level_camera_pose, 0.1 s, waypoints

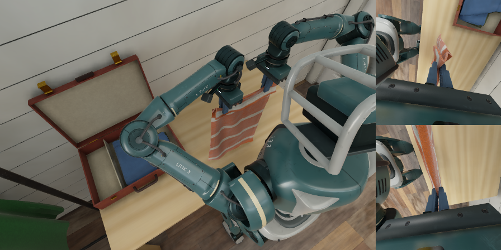R 237 556 507, 0 100 0, -49 0 87, 4. L 76 553 416, 0 100 1, -49 -1 87, 8. Base. Camera 1006, -8 84 54, 100 9 0
R559639377500600500451500587004 L519638354500600501451499587008 B500500500

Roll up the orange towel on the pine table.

R559639376500600500452499588000 L519638354499600501451499587006
